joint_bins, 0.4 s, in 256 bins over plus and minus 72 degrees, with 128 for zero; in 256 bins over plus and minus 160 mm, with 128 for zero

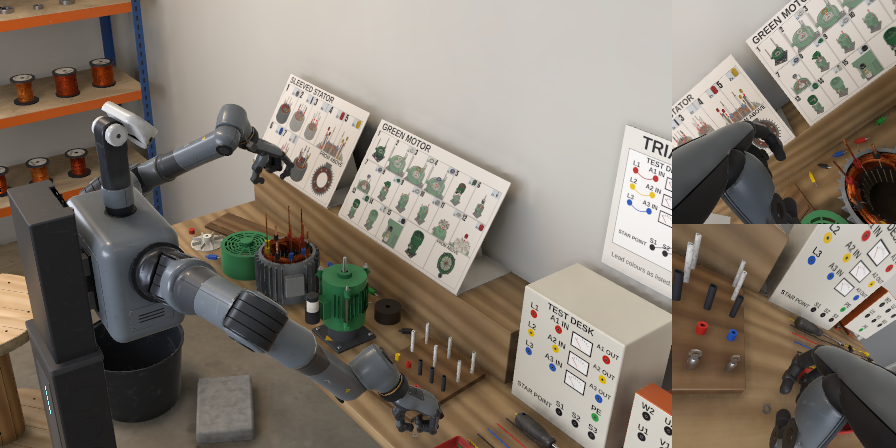R joints 59 105 -106 112 24 -28 100, 483 -514 24, -1 -1 -100, 89 -46 0, 8, tips 17 29 107, 25 63 109, 6 44 75, -13 40 67. L joints 34 62 -12 128 53 -100 52, 546 260 289, 0 0 -100, -99 -11 0, 28, tips 17 -16 108, 27 -78 109, 6 -44 75, -13 -40 66. Torso joints 610. Base. Camera -402 -1595 1292, 46 74 -48, 85 -53 0

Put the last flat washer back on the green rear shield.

124 123 128 124 120 129 136 21 128 128 128 128 128 128 128 128 128 128 128 128 128 128 128 128 128 128 128 76 128 128 128 128 128 128 128 128 128 128 128 128 128 128 128 128
